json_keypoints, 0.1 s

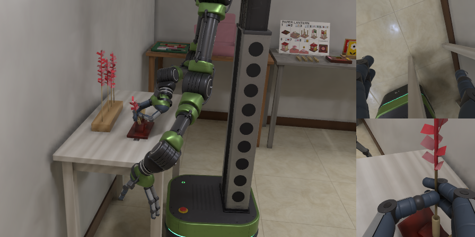R 354 335 815, 69 49 -53, 72 -54 44, 0, tips 0 23 122, 12 19 146, -12 20 146. L 325 621 613, 12 2 -99, 86 -51 9, 126, tips 0 75 145, 12 -74 147, -12 -74 147. Camera 199 1739 1381, 0 -93 -36, -100 -2 4
{"right": {"points": [271.0, 275.2, 879.1, 346.3, 339.9, 811.0, 360.7, 329.2, 819.7], "thumb": [0.0, 22.7, 122.0], "index": [11.5, 19.4, 145.5], "middle": [-11.5, 20.0, 145.5]}, "left": {"points": [310.4, 619.2, 731.8, 387.2, 584.3, 619.4, 261.8, 658.1, 605.9], "thumb": [0.0, 75.2, 145.4], "index": [11.5, -74.1, 146.5], "middle": [-11.5, -74.1, 146.5]}}

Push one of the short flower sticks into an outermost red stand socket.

{"right": {"points": [270.7, 273.1, 876.5, 345.8, 337.5, 808.0, 360.3, 326.8, 816.6], "thumb": [0.0, 22.6, 121.0], "index": [11.5, 28.4, 145.5], "middle": [-11.5, 30.0, 145.5]}, "left": {"points": [310.6, 619.1, 731.9, 387.3, 584.2, 619.5, 262.0, 658.1, 606.0]}}
